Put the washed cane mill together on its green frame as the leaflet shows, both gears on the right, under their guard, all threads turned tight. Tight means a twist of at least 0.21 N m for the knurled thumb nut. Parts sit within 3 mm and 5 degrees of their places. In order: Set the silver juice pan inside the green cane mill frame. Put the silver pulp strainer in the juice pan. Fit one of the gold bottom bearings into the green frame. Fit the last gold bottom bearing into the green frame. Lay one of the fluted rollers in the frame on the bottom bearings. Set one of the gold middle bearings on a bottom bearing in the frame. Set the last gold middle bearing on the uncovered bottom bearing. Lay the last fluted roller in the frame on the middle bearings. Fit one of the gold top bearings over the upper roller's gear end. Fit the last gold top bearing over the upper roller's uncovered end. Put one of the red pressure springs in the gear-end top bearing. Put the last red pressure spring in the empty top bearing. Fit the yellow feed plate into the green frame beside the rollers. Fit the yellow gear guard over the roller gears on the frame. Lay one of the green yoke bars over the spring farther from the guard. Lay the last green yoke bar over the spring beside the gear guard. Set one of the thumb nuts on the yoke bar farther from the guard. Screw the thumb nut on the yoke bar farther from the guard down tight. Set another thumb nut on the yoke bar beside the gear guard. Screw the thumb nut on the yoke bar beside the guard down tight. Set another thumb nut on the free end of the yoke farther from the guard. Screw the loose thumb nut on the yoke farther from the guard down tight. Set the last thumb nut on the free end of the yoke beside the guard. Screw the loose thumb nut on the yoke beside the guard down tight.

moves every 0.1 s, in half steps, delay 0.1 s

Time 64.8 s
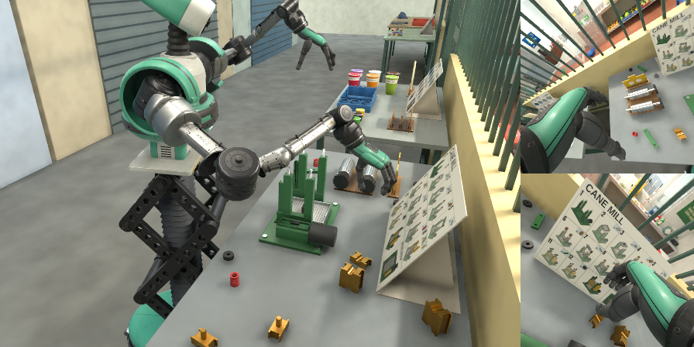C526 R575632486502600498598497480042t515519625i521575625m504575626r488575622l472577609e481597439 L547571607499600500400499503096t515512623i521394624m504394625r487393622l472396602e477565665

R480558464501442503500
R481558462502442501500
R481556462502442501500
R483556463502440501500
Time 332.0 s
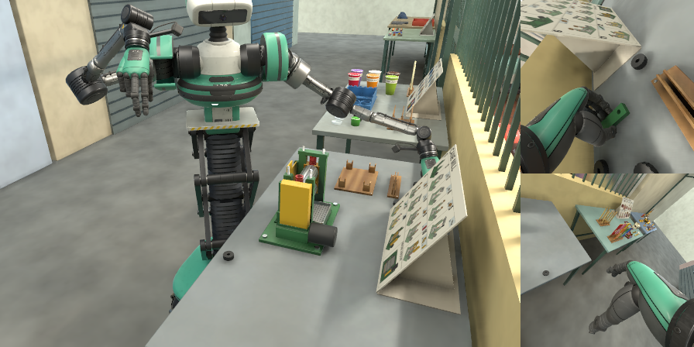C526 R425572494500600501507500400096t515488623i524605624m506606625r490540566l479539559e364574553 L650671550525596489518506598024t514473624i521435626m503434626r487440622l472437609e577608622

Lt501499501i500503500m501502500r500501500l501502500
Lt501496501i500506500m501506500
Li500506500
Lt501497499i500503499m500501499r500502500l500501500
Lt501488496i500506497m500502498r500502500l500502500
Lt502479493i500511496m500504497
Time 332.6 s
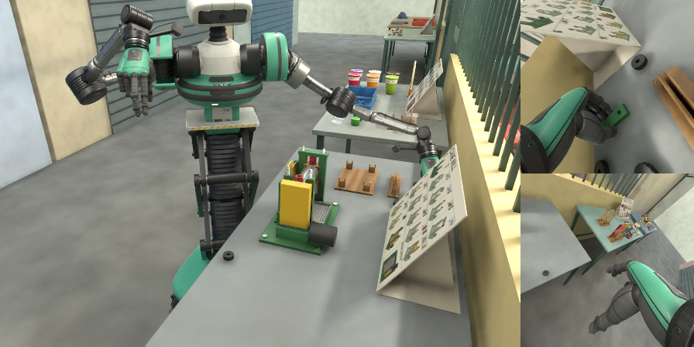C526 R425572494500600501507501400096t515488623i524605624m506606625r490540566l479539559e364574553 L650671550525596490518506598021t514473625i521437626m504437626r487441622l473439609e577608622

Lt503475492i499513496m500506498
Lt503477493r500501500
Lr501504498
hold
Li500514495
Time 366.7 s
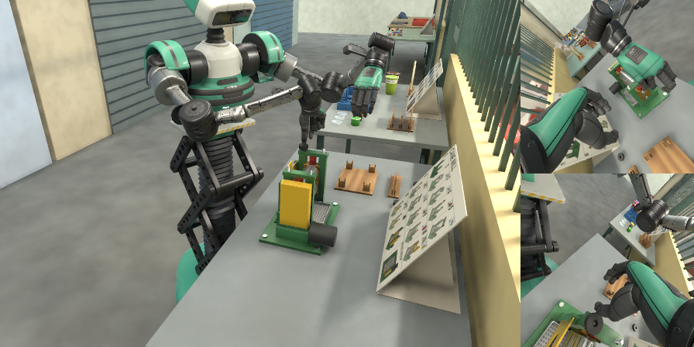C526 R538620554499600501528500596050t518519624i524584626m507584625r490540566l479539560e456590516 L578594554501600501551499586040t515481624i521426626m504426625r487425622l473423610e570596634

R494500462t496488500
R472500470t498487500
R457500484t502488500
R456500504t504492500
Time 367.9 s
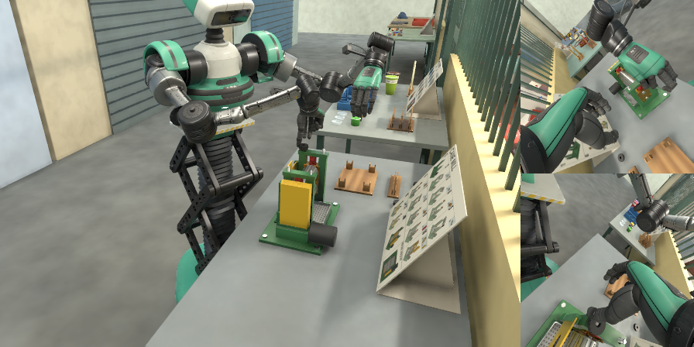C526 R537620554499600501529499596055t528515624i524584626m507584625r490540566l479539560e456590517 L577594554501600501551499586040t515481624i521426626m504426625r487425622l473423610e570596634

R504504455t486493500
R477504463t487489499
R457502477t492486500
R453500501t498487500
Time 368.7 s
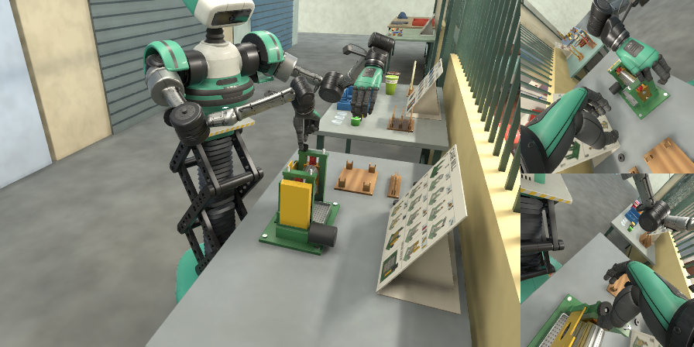C526 R532620551499600500529500596071t510498623i524584626m507584625r490540566l479539560e450592514 L578594553501600501551499586040t515481624i521426626m504426625r487425622l473423610e570596633

R537500521t503511501
R544500500t497513500
R542500480t493512500
R527500465t484511500
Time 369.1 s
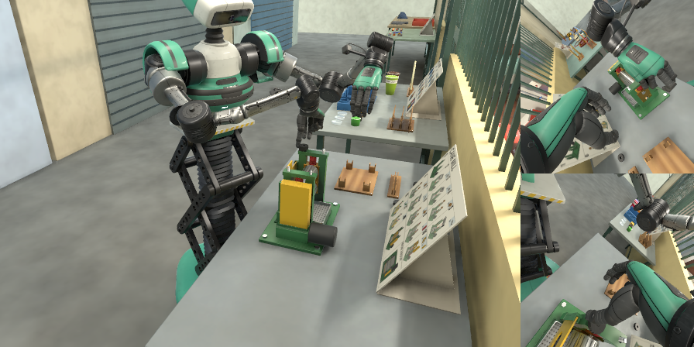C526 R536620554498600501529500596066t531503624i524584626m507584625r490540566l479539560e455591516 L577594554501600501551499586040t515481624i521426626m504426625r487425622l473423610e570596633

R510500459t476507501
R489502463t472497501e480494485
R474502470t477485502
R474506477t480477502
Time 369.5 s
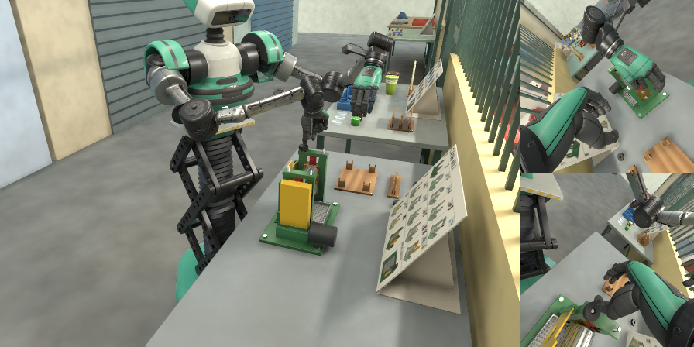C526 R537619550499600501529499596036t520533621i524584626m507584625r490540566l479539560e453590515 L578594555501600500551499586040t515481624i521426626m504426625r487425622l473423610e570596634

R485504480t484469502
Rt487462502
Rt489456501
R499506477t491452499
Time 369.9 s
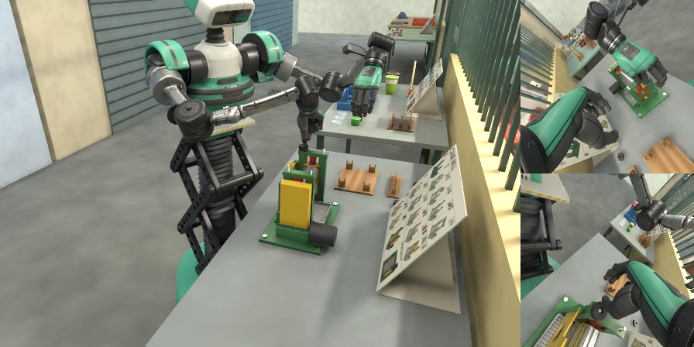C526 R535619550500600501528499596034t511535620i524584626m507584625r490540566l479539560e452590514 L578594555501600500551499586040t515481624i521426626m504426625r487425622l473423610e570596634

Rt493449497
Rt495448496
hold
R497510470t497452496
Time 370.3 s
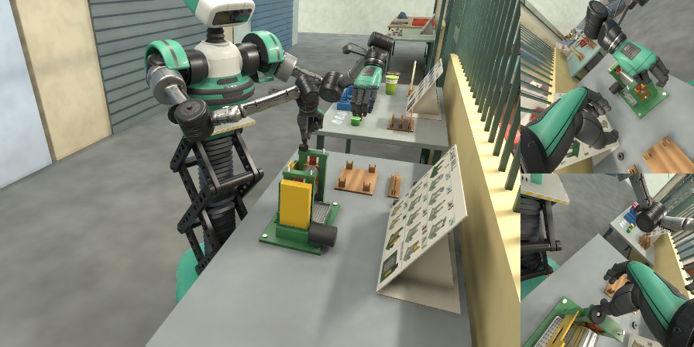C526 R535619551500600501527499596040t511529623i524584626m507584625r490540566l479539560e452590514 L578594555501600500551499586040t515481624i521426626m504426625r487425622l473423610e570596634

R499510483t500454496
R504510499t501457496
R509512516t503461496
R509508522t504467496
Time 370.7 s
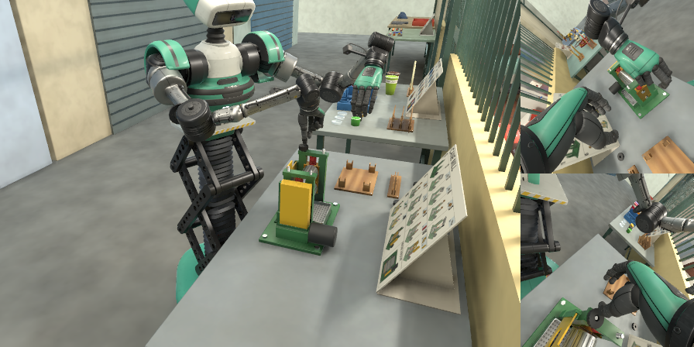C526 R536619554500600501528499596051t512518624i524584626m507584625r490540566l479539560e454590516 L578594554501600500551499586040t515481624i521426626m504426625r487425622l473423610e570596633

R506494515t504477497
R499480497t503488499i500498500m500497500
R489480465501490498500t501503501i500496500m500495500
R480494439501482498500t499511502i500496500
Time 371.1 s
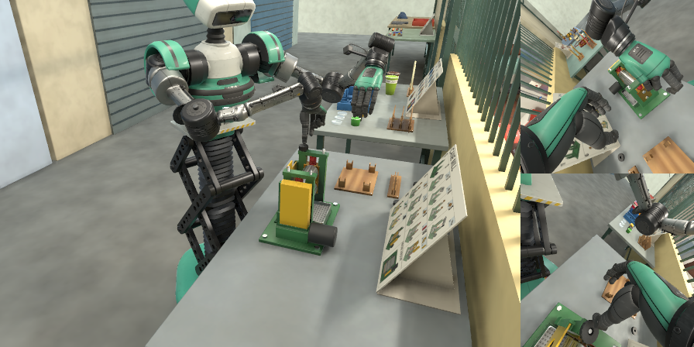C526 R538617557499600501528500596068t516501623i524584626m507583625r490540566l479539560e456590516 L578594553501600501551499586040t515481624i521426626m504426625r487425622l473423610e570596633

R479502430500478500500t499514501i500495500m500495500
R480504432499478502500t500511500i500495500m500496500
R489512458499486502500t500504500i500499500m500499500
R496518486500494500500t500503500i500496500m500496500l500500499
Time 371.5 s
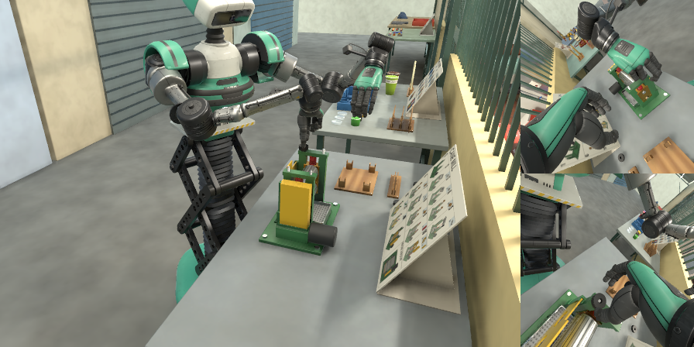C526 R533618542500600501512499599049t515513624i524577626m507577625r490540566l479539560e454588515 L578594553501600501551499586040t515481624i521426626m504426625r487425622l473423610e570596633

R500514500t500501500i500498500m500499500l500501500
R499506502i500499500l500501500
Rt500507499i500497499m500498499r500500499
Rt500502500i500500499m500501500r500499500l500499500
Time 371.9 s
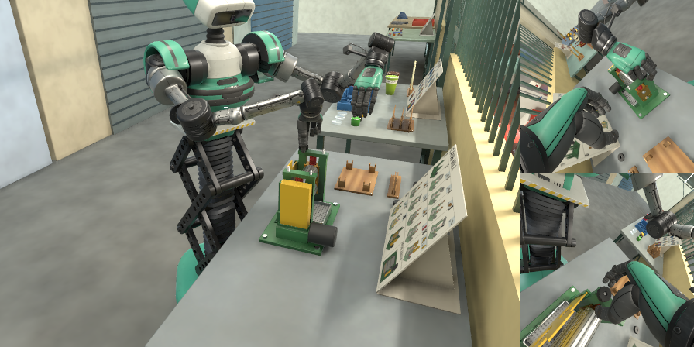C526 R533620542500600501511499599045t515515624i524576626m507575625r490540566l479540559e454589515 L578594554501600501551499586040t515481624i521426626m504426625r487425622l473423610e570596634

R500500500t500502500i500499500m500499500r500499500l500499500
Ri500501501m500501501r500500501
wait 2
R500500500t500502501i500496500m500497500
R500500500500502500500t500505501i500494500m500494500
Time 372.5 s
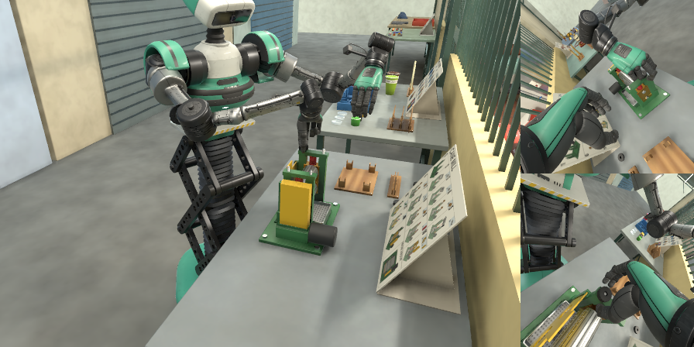C526 R533620542500600501511499599042t515518624i524575626m507575626r490540566l479539559e454589515 L578594554501600501551499586040t515481624i521426626m504426625r487425622l473423610e570596633

Rt500505500i500494500
R500500500500502500500t500506500i500493500m500494500
R500500500500502500500t500506500i500493500m500494500
R500500500500502500500t500505500i500493500m500494500
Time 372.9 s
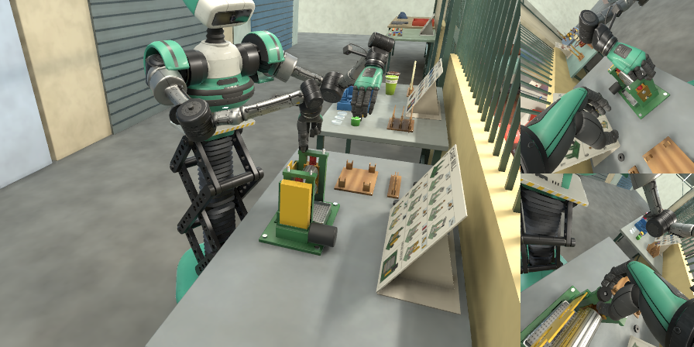C526 R533620542500600501513499599026t515525625i524566626m507567626r490540566l479539559e454590515 L578594554501600501551499586040t515481624i521426626m504426625r487425622l473423610e570596633

R498498499500502500500t500506500i500498500m500494500
R499500497500502500500t500506498i499495498m500496498r500500499
R499500497500502500500t501518495i498490497m499491496r500500497l500501498
R499500497500506500500t503528489i498485494m499486493l501500497
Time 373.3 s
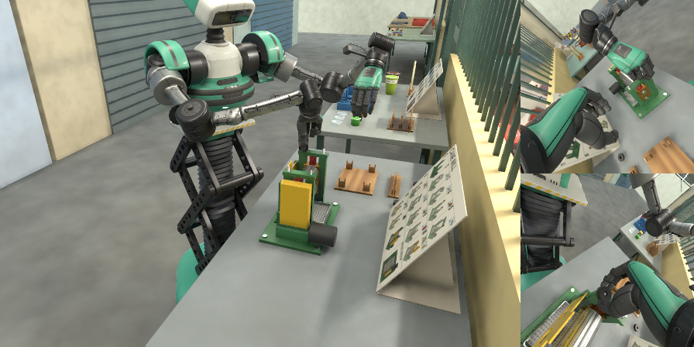C526 R533620542500600501514499599022t515528624i524564626m507565626r490540565l478539559e453590515 L578594554501600501551499586040t515481624i521426626m504426625r487425622l473423610e570596634

R500498500500526500500t503531488i498483494m499484493r500500497l501501497e479498487
R500498500500546500500m499483493r500500497l501501497
R500498500500554500500t505530488r500500497
R500498500500556500500r500500497l500500498
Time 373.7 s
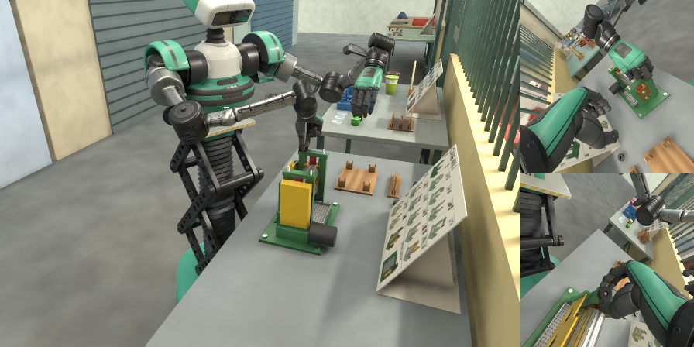C526 R533621542499600501540499591019t512529624i526562625m506565625r490540561l479540555e446591511 L578594554501600501551499586040t515481624i521426626m504426625r487425622l473423610e570596633

R500498500500556500500t508530488r500500497l500500498
R502498501500558500500
R503498499500558500500t510529488i495484494m500483492r500501497l500501498
R501498498500554500500
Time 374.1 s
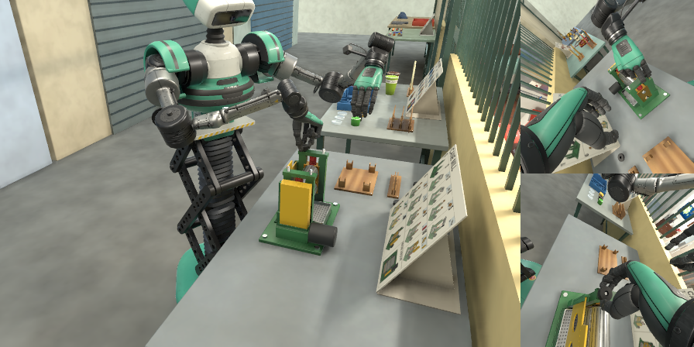C526 R533621542499600501574500567018t510530624i526561625m506565626r490540558l479540553e438593509 L578594554501600501551499586040t515481624i521426626m504426625r487425622l473423610e570596633

R501498498498542499500
R503498497498528499500t513530488r499501499l500501499
R501498496500522500500
R501498496500520500500t516531488r500501499
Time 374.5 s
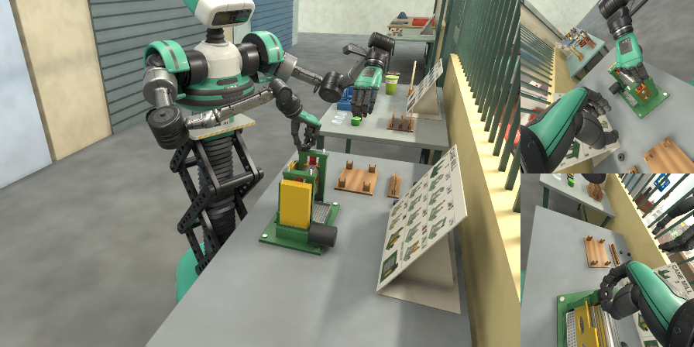C526 R533621542500600501587500550019t509529624i524562625m507564625r490541557l478542552e435593508 L578594554501600501551499586040t515481624i521426626m504426625r487425622l473423610e570596634

R501498498498520499500
R499498497498520499500e493492496
R499498497500522500500t517531488r500501499
R499498497500522500500
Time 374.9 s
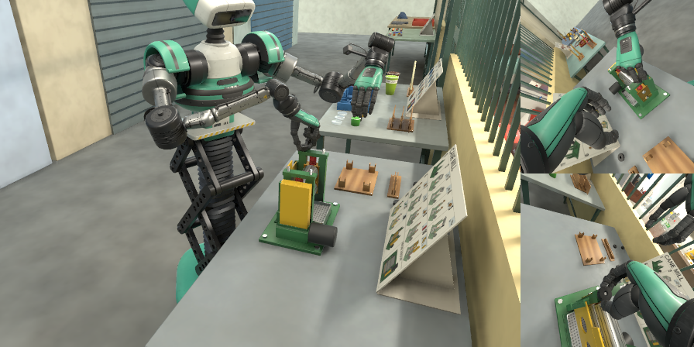C526 R533621542500600501593499538019t509529624i524562625m507564625r490542556l478542551e434592507 L578594554501600501551499586040t515481624i521426626m504426625r487425622l473423610e570596633

R500500500500494500500t519531487i496483493
hold
hold
hold
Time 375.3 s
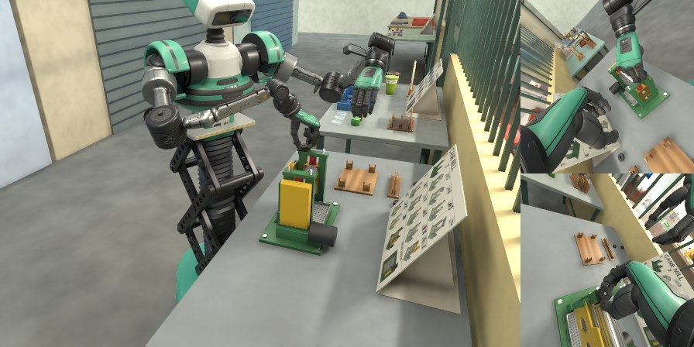C526 R533621542500600501592499539019t511529624i523563625m507563625r490543556l478542551e434592507 L578594554501600501551499586040t515481624i521426626m504426625r487425622l473423610e570596633

hold
R497498501t512522493i498488496m499490496
Rt503505499i500497499m500498499
Rt500499500i500501500m500501500
Rt501498500i500501500m500501500
Rt501498500i499502500m500501500
R500498500t501498500i499502500m500502500
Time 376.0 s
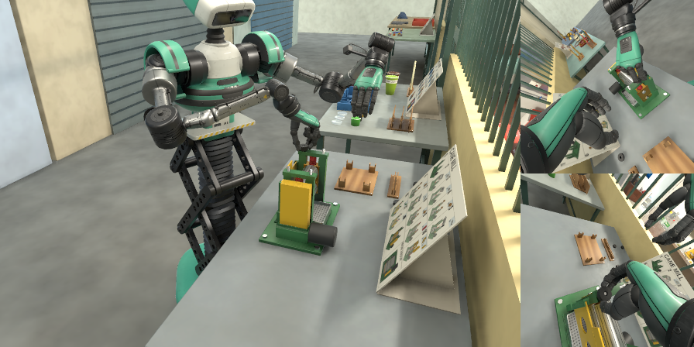C526 R533620542500600501592499538025t510526624i523565626m507566625r490543556l478542551e433592507 L578594554501600501551499586040t515481624i521426626m504426625r487425622l473423610e570596633

R500498500t502494500i500507500m500506500r500499502l500499501
Rt504491500i500510499m500511499r500498506l500500503
Rt504493501i501508500m500507500r500499505l500499503
Rt503497500r500499503l501497504
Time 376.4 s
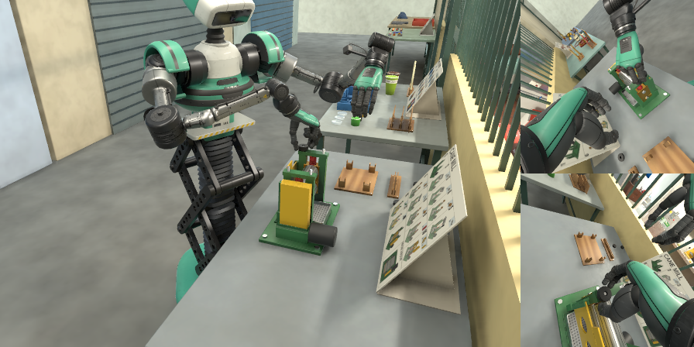C526 R533620542500600501592499538041t513518624i523574625m507575625r490541560l478541554e434592507 L578594554501600501551499586040t515481624i521426626m504426625r487425622l473423610e570596633

Rr500500502l501498505
Rm499500500l500500503 Lt500503501i501495501m500498501r500501499
Rr500500502l500500503 Lt500512502i502485502m501490502r501514494l501506499
Rr500500502 Lt500522501i502479501m502479502r502530476l504523490
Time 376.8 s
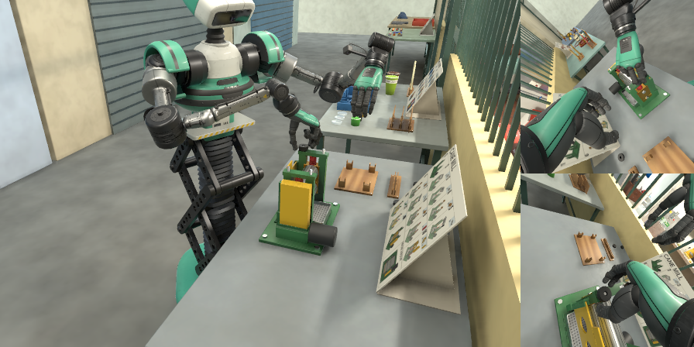C526 R533620542500600501592499538042t515518624i524576626m506575625r490541563l478540558e434592507 L578594554501600501551499586049t515485625i521420627m504423626r487429620l473425609e570596633

Lt501524498i502475497m502473499r502532457l507538470
Rr500500502 Lt500519496m502478498r503518455l505530457
Lt500511497r502505473l503512465
Rr500500502 Lt500505499r500500488l500500480
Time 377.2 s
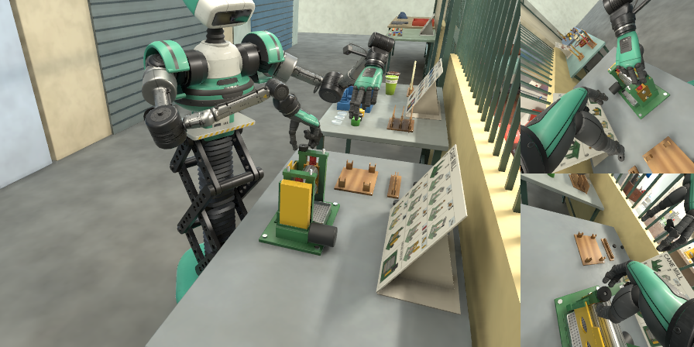C526 R533620542500600501592499538042t515518624i524576626m506575625r490541565l479539559e434592507 L578594554501600501551499586096t515509624i523396625m506396626r490460574l479463573e570596633

Lr500500495l501500495
Ll500500496
Ll500500498
R500496500 L502502501t500497501i500507501m500503500l500499498
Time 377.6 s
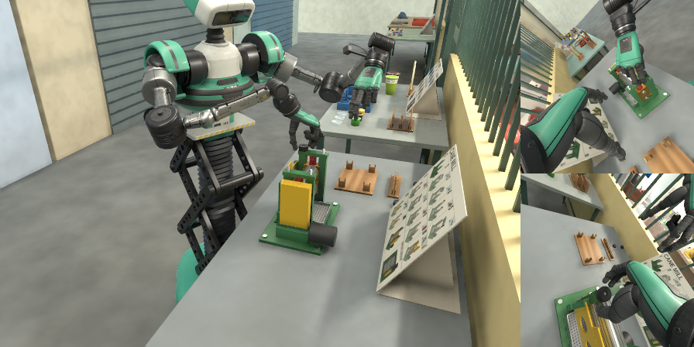C526 R533620542500600501592499538042t515518624i524576626m506575625r490541566l479539559e434592507 L578594554501600501551499586096t515512623i523395624m507394625r490460566l479461560e570596633

R500480500 L513512504500492500500t500492501i500512501m500509500
R498462499 L528526510500484500500t500488501i500515501m500512500
R493448496500502500500 L545544517500474500500t500488500i500513500m500512500
R483442488 L560560522500464500500t500489500i500512500m500512500
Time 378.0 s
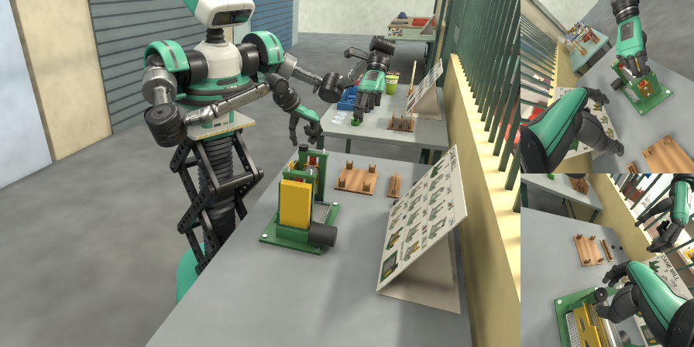C526 R533613541500600501593499538042t515518624i524576626m506575625r490541566l479539559e434589507 L584600555501600501541499591077t515500624i523411625m506406625r490460566l479461560e570599638

R458452469500504500500 L570568525501458498500t500488500i500512500m500512500
R434464451500504500500 L574572525501458498500t500486500i500505500m500512500
R419474439 L572572524501458498500t500495500i500505500m500505500
R417478439501502503500 L572572524501456498500t500496500m500505500
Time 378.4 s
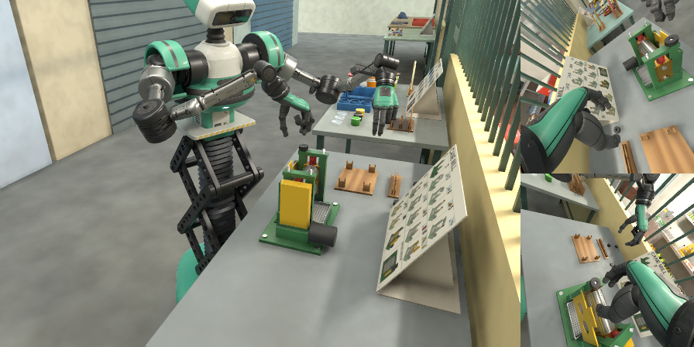C526 R520605532501600501594499535042t515518624i524576626m506576625r490541566l479539559e422586504 L599615561500600502511498599051t515486624i523421625m506420625r490460566l479461560e568603648

R417480439 L574572525499456497500t500501500i501500500m500501500
R419480439499502502500e413482502 L573574527499456497500t500494500i500502500m500504500r500500499l500500499
R418480437e413478507 L573574527501456498500t500499500i500501500m500502500r500500499l501500500
R418480437499502502500 L574574525501456498500t500496500i500503500m500502500l500500499
